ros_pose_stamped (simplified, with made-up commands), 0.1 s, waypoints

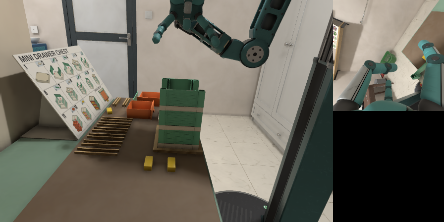R 292 293 366, -33 85 -41, 14 -38 -91, 105, tips 0 14 135, 72 41 152, -74 42 152. Base. Camera 138 769 345, 35 -86 -38, -92 -40 5
pose: {position: {x: 0.2922, y: 0.2929, z: 0.3658}, orientation: {x: -0.826, y: -0.152, z: 0.101, w: 0.534}}
gripper: {position: 0.1047}
thumb: {thumb_x: 0.0000, thumb_y: 0.0141, thumb_z: 0.1347}
index: {index_x: 0.0718, index_y: 0.0415, index_z: 0.1523}
middle: {middle_x: -0.0736, middle_y: 0.0425, middle_z: 0.1517}
base: {forward: 0.0000, left: 0.0000, turn_left: 0.000}

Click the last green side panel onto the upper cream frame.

pose: {position: {x: 0.2924, y: 0.2925, z: 0.3526}, orientation: {x: -0.848, y: -0.159, z: 0.082, w: 0.499}}
gripper: {position: 0.0996}
thumb: {thumb_x: 0.0000, thumb_y: 0.0081, thumb_z: 0.1397}
index: {index_x: 0.0708, index_y: 0.0405, index_z: 0.1523}
middle: {middle_x: -0.0706, middle_y: 0.0405, middle_z: 0.1527}
base: {forward: 0.0002, left: 0.0000, turn_left: 0.000}
